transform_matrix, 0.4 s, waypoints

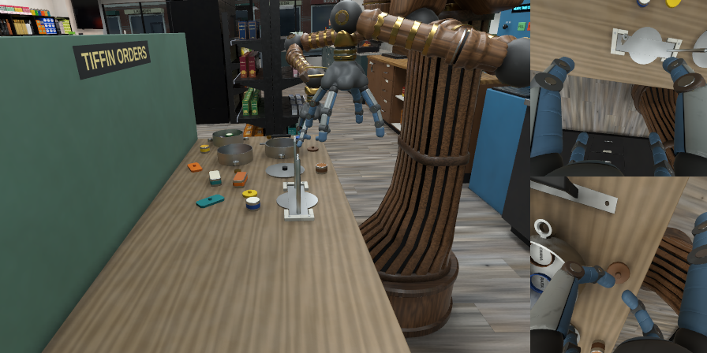R 392 -100 52, 0 0 -100, -86 51 0, 24, tips 0 -22 163, 146 0 157, 0 21 163, -146 0 158. L 377 539 278, 0 0 -100, 79 -61 0, 195, tips 0 110 179, 110 0 179, 0 -110 179, -110 0 179. Base. Camera 565 1531 537, 4 -93 -38, -100 -2 -5
right matrix: -0.508 -0.862 -0.003 0.392 -0.862 0.508 -0.004 -0.100 0.005 0.000 -1.000 0.052; gripper: 0.024; thumb: 0.000 -0.022 0.163; index: 0.146 0.000 0.157; middle: 0.000 0.021 0.163; ring: -0.146 0.000 0.158
left matrix: 0.607 0.794 -0.002 0.377 0.794 -0.607 -0.002 0.539 -0.003 0.000 -1.000 0.278; gripper: 0.195; thumb: 0.000 0.110 0.179; index: 0.110 0.000 0.179; middle: 0.000 -0.110 0.179; ring: -0.110 0.000 0.179
base: 0.000 0.000 0.000

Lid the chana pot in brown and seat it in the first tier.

right matrix: -0.508 -0.862 0.000 0.393 -0.862 0.508 0.003 -0.100 -0.002 0.001 -1.000 0.010; gripper: 0.023; index: 0.146 0.000 0.158
